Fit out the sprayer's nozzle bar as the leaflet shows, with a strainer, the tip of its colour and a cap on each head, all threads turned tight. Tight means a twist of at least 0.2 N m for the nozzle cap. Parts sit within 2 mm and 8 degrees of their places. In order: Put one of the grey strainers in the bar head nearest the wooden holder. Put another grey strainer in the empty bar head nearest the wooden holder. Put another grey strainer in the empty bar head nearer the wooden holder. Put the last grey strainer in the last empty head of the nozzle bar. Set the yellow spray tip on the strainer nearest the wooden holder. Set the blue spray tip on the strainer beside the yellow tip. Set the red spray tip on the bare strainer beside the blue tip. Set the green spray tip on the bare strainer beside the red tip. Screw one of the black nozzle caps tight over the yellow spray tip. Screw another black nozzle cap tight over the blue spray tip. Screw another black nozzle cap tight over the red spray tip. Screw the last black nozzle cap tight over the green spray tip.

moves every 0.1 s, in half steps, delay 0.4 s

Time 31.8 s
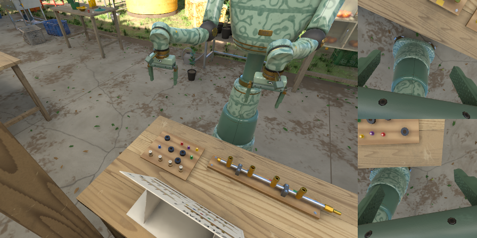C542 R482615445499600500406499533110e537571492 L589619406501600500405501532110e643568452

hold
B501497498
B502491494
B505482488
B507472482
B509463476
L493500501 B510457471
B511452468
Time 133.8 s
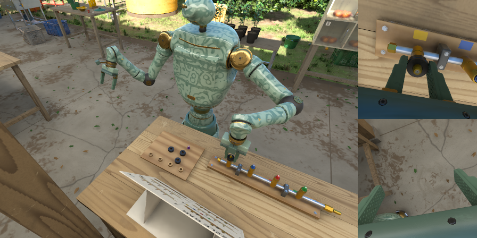C542 R381664515471588462420500561110e447667543 L561675376500600500581500441031e624624411

L501496501499566499500
hold
L503496500500504500500
hold
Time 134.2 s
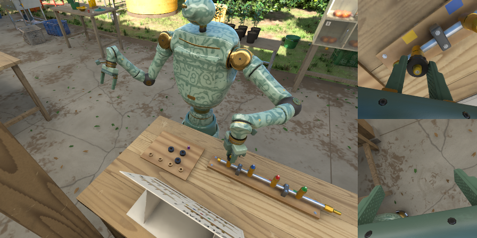C542 R381664515471588462420500561110e447667543 L561675376500600500511500401030e624626412

hold
L501496501499500499513
hold
L501498501
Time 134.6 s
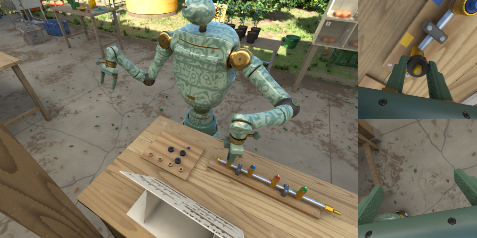C542 R381664515471588462420500561110e447667543 L561675377500600500491500400030e623628412

hold
L500500500501492501500
L500500500501452501500
L501500501500410500500
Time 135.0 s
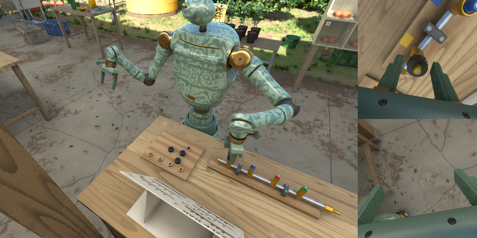C542 R381664515471588462420500561110e447667543 L561674377500600499491499400043e623628412

L501498501500392500500
L499498501500388500500
L499498501500388500500
L500500500500388500500
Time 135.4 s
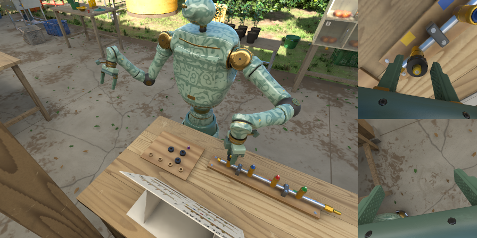C542 R381664515471588462420500561110e447667543 L561674376500600500515500401043e624627412

L501500501500388500500
L501498501500388500500e501494499
L500498500500388500500
L500500500501388501500
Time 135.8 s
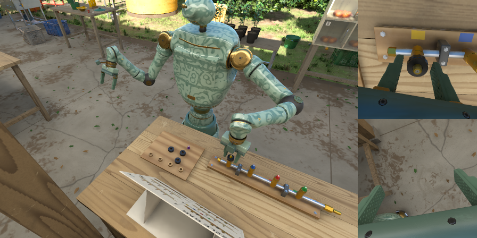C542 R381664515471588462420500561110e447667543 L561674377500600500583500445043e624624411

L500500500500388500500
L501500501500388500500
L500498500500388500500
L500498500500388500500
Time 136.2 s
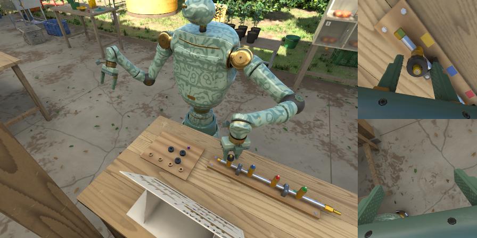C542 R381664515471588462420500561110e447667543 L561674377500600500597500525043e625622410

L500498500501388501500
L501498501501388501500
L501498501500388500500
L499500501500388500500
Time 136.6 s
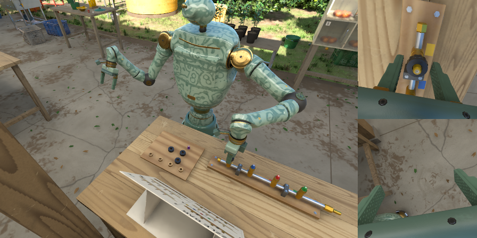C542 R381664515471588462420500561110e447667543 L561674376500600500547500588043e625619410

L500500500500388500500
L500500500501388501500
L500498500501388501500
L501498501500388500500
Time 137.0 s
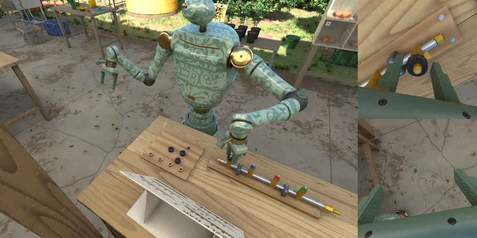C542 R381664515471588462420500561110e447667543 L561674377500600500466500594043e626617409

L501498501500388500500
L500498500500388500500
L500500500501388501500
L500500500501388501500
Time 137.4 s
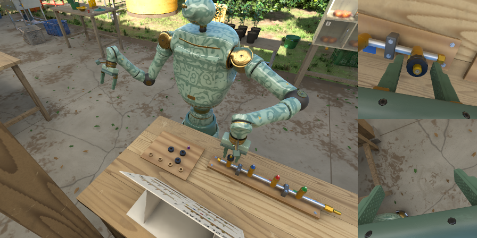C542 R381664515471588462420500561110e447667543 L561674376500600500407500537043e626616409

L501500501500388500500
L499498501500396500500
L499498501500434500500
L500500500500476500500
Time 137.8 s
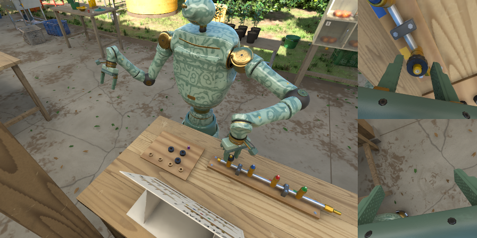C542 R381664515471588462420500561110e447667543 L561674376500600500410500456043e626614409

L500500500500496500500
hold
L501498501500500500481
hold
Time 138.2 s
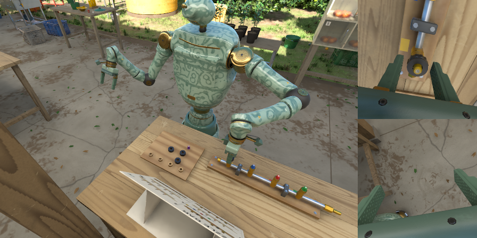C542 R381664515471588462420500561110e447667543 L561674377500600500451500413043e626614408

hold
hold
L500498500500508500493
L500498500500548500504
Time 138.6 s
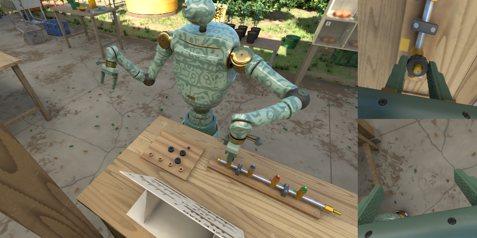C542 R381664515471588462420500561110e447667543 L561674376500600500452500412031e626614408

L500498500500588500500
L500498500500608500500
L500498500500612500500
L500498500500612500500
L500498500500612500500
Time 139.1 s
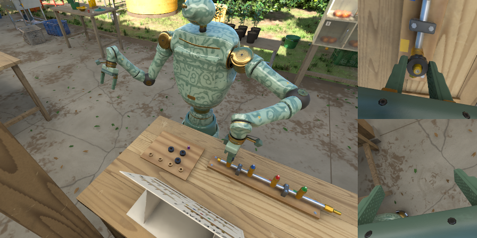C542 R381664515471588462420500561110e447667543 L561674376500600500432500426031e626614408

L500498500500612500500
L500498500500612500500
L500498500500612500500
L500498500499612501500
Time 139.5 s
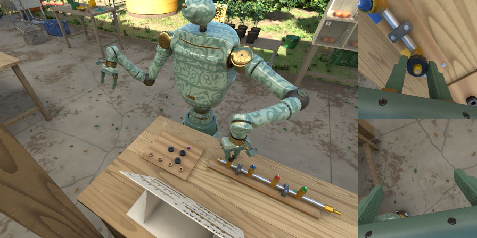C542 R381664515471588462420500561110e447667543 L561674377500600500401500490031e626615409

L500498500499612501500
L500498500500614500500
L500498500499614499500
L500498500497612500500e499514504
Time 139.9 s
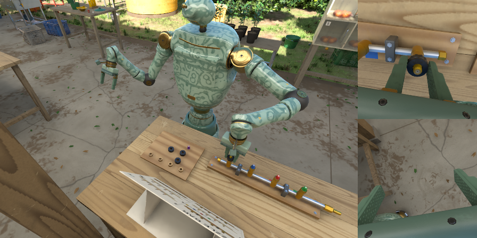C542 R381664515471588462420500561110e447667543 L561674377500600501426499567031e625616409

L500498500499612501500
L500498500499612501500
L500498500497612500500
L500498500497612500500
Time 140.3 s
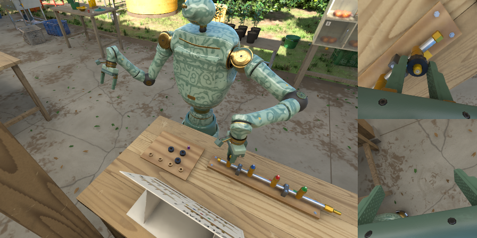C542 R381664515471588462420500561110e447667543 L561674376500600501500499600031e625618409

L501498501500612500500
L501498501500612500500
L501498501499612501500
L501498501499614501500
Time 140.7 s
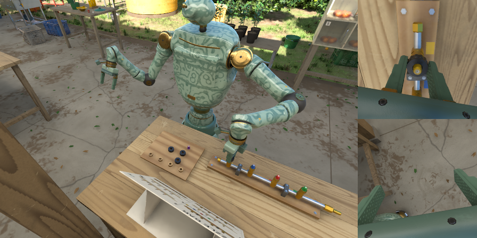C542 R381664515471588462420500561110e447667543 L561675376500600500574499567031e625620410

L501498501500612500500
L501498501500612500500e496518504
L501498501499612499500
L501496501497612500500
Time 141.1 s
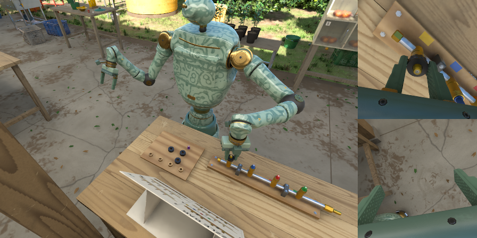C542 R381664515471588462420500561110e447667543 L561675376500600500599500490031e625622410

L501496501499612501500
L501496501500606500500
L501496501499566499500
L501496501499524499500
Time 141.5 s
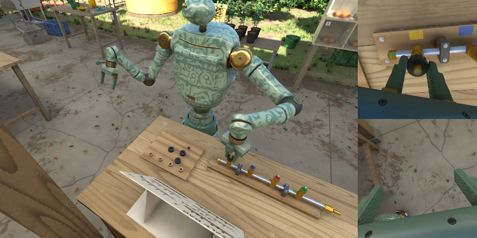C542 R381664515471588462420500561110e447667543 L561675376500600500559500419031e624625411

hold
L501496501500500500500
hold
L501496501500500500513
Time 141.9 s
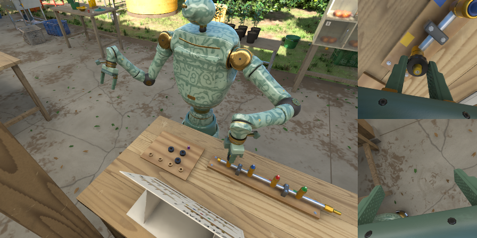C542 R381664515471588462420500561110e447667543 L561675376500600500494500400031e624627412

hold
hold
hold
L500500500500492500500
L500500500500454500500
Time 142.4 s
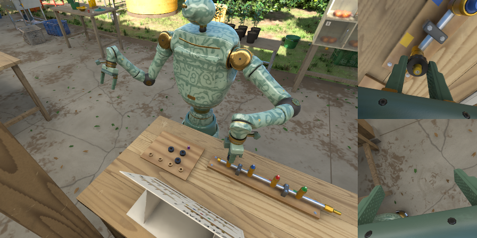C542 R381664515471588462420500561110e447667543 L561675376500600500492500400032e624627412

L500500500500412500500
L500500500500392500500e503490497
L501500501500388500500
L501498501501388501500
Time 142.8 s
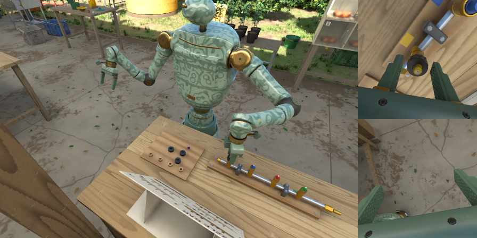C542 R381664515471588462420500561110e447667543 L561674377500600500494500400044e624627412

L501498501501388501500
L500498500500386500500
L500500500500388500500
L500500500500388500500
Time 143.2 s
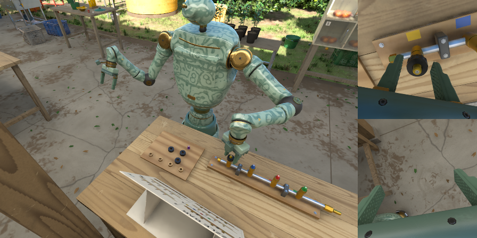C542 R381664515471588462420500561110e447667543 L561674376500600500562499421044e624625411

L501498501500388500500
L500498500500388500500
L500498500501388501500
L499500501501388501500
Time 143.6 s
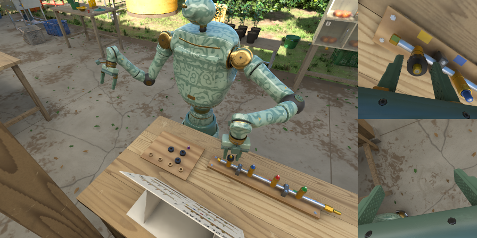C542 R381664515471588462420500561110e447667543 L561674376500600500600500494044e625621410

L500500503500388500500
L501498501500388500500
L500498500501388501500
L500500500501388501500
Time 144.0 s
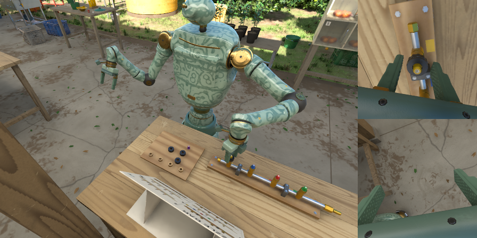C542 R381664515471588462420500561110e447667543 L561674376500600500572500570044e625619410

L500500500501388499500
L500498500501388499500
L500498500500388500500
L501500501500388500500
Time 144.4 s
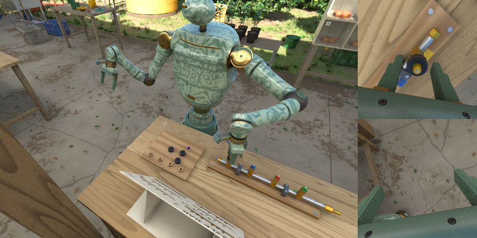C542 R381664515471588462420500561110e447667543 L561674377500600500496500600044e626617409

L501500501501388501500
L500498500500388500500
L500498500500388500500
L499498501499388501500
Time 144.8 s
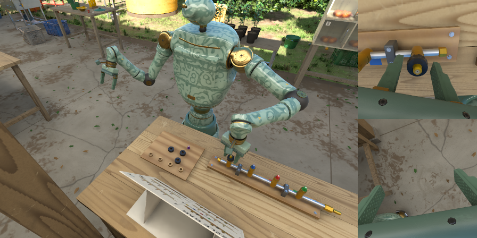C542 R381664515471588462420500561110e447667543 L561674376500600500423500564044e625616409

L501500501500388500500
L501500501500388500500
L500498500500394500500
L500498500500434500500
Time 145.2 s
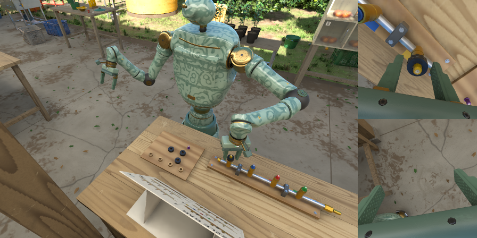C542 R381664515471588462420500561110e447667543 L561674376500600500401500486044e625614408

hold
hold
L500500500499500501500
hold
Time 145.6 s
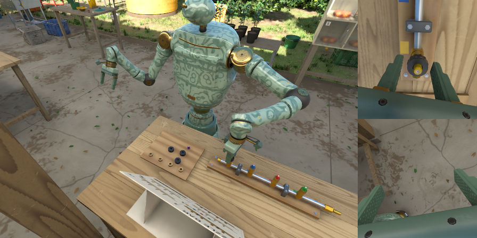C542 R381664515471588462420500561110e447667543 L561674377500600500443500418044e626613408

hold
L500498503500500500469
hold
L500500500
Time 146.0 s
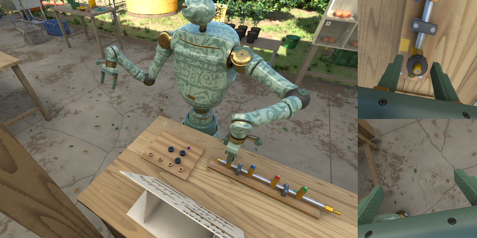C542 R381664515471588462420500561110e447667543 L561674376500600499452500413044e626613408

hold
L500500500500508500500
L500500500500544500500
L500500500500584500500
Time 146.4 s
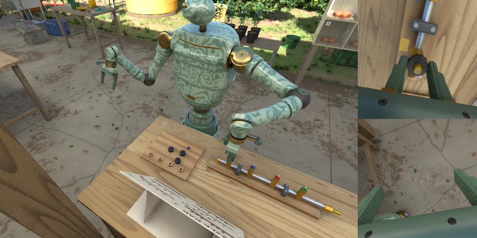C542 R381664515471588462420500561110e447667543 L561674376500600499452499412031e626613408

L500500500501602499500
L500500500500604500500
L500500500500606500500
L500500500500606500500
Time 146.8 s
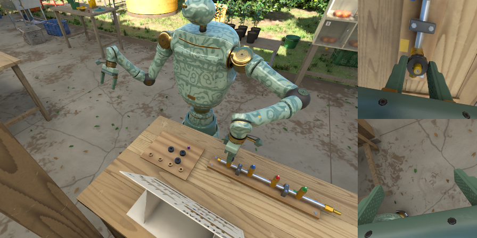C542 R381664515471588462420500561110e447667543 L561674376500600499440499420031e626613408

L500500500499606499500
L500500500499606499500e499514501
L500500500499606499500
L500498500499606499500
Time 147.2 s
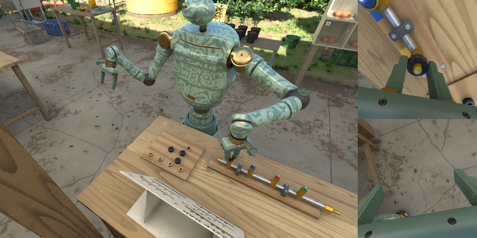C542 R381664515471588462420500561110e447667543 L561674377499600500401499484031e626614409

L500498500499606499500
L500498500499606499500
L500498500497606500500
L500498500499606501500
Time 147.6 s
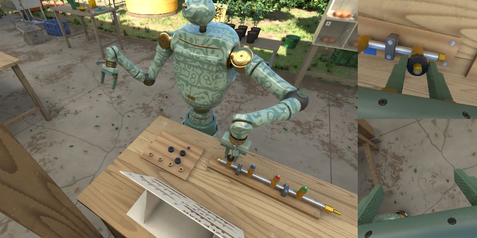C542 R381664515471588462420500561110e446668544 L561674377499600501419499559031e626616409

L501500501500594500500
L501500501499580499500
L500500500500564500500
L499500501500550500500
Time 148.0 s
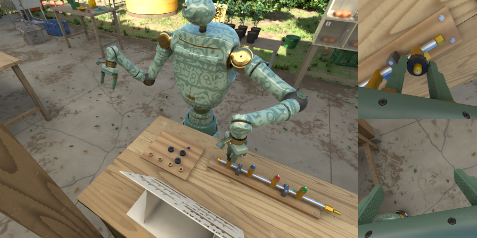C542 R381664515471588462420500561110e446668544 L561674376500600500484500599031e625618409

L501498501500536500500
L501498501500526500500
L501500501500518500500
L500500500500514500500
